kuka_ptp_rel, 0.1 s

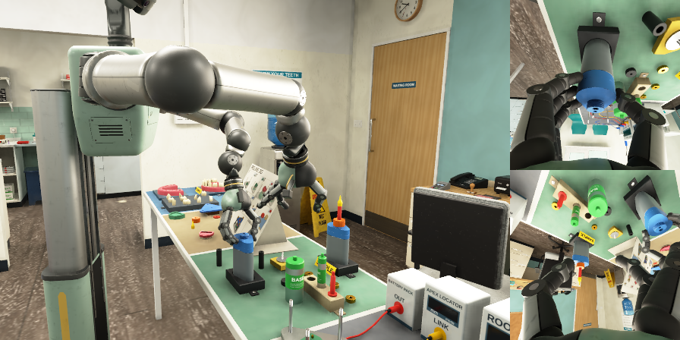R joints 84 64 -89 114 -58 3 -15, 523 -204 273, 21 44 -87, -90 43 0, 63, tips 0 -42 144, 23 103 129, 0 39 147, -23 98 133. L joints 69 23 -99 115 -55 -29 4, 382 -69 140, 11 -41 -91, 97 26 1, 51, tips 0 36 144, 23 -26 145, 0 -32 146, -23 -26 146. Torso joints 926. Base. Camera 289 -1080 525, 13 98 -17, 99 -13 0

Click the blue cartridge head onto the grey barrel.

R: PTP_REL {A1 0.02, A2 0.07, A3 0.02, A4 0.20, A5 -0.01, A6 -0.08, A7 0.10}
R: GRIP(62.9)
L: PTP_REL {A1 0.54, A2 -0.02, A3 0.41, A4 0.72, A5 -0.86, A6 0.19, A7 1.05}
L: GRIP(35.6)
